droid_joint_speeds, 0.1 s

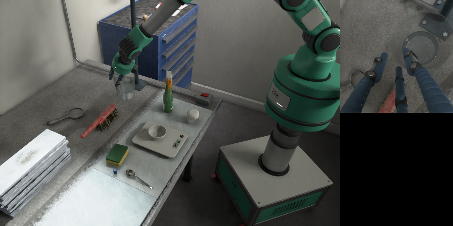R joints 16 49 11 77 -51 32 -95, 908 -374 135, 21 -49 -85, -86 -50 8, 40. Torso joints 159. Camera 1057 869 944, -27 -72 -64, -95 32 3

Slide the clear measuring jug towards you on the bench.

[0.00, 0.01, 0.00, -0.01, 0.00, 0.00, -0.01, 0.69, 0.000]
